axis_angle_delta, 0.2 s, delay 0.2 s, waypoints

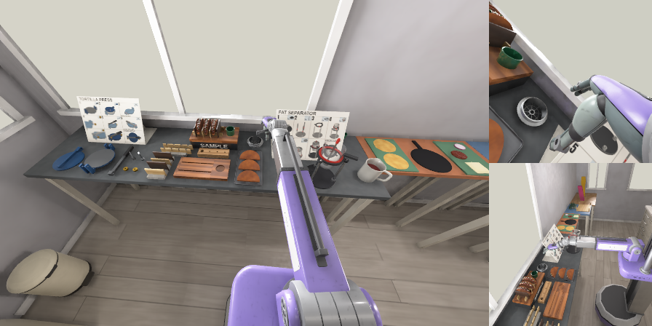R 845 125 177, 36 3 -93, 90 23 36, 93, tips 15 -10 122, 24 104 119, 7 105 123, -8 32 78, -18 32 70. Base. Head 5 48. Camera 35 178 780, 67 6 -74, 9 -100 0

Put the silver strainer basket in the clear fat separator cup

position: 6.1 4.6 -6.7; rotation: -0.12 0.95 0.30 15.2; thumb: 0.0 0.1 0.0; index: 0.0 0.0 0.1; middle: 0.0 -0.1 0.0; ring: 0.0 -0.1 -0.1; little: 0.0 0.0 0.0
base: -0.1 0.1 0.0
